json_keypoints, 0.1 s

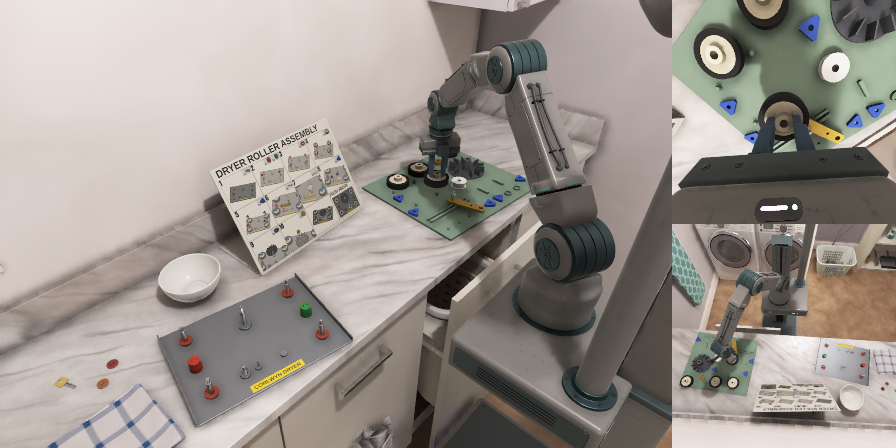R 558 -269 104, -1 -1 -100, -64 -76 1, 25. Base. Camera -138 802 821, 60 -55 -59, -70 -72 -4
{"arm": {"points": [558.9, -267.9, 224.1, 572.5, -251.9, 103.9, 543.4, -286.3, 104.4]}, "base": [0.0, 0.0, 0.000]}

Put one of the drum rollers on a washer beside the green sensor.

{"arm": {"points": [545.8, -213.4, 229.9, 550.9, -206.8, 109.8, 538.0, -222.1, 110.1]}}
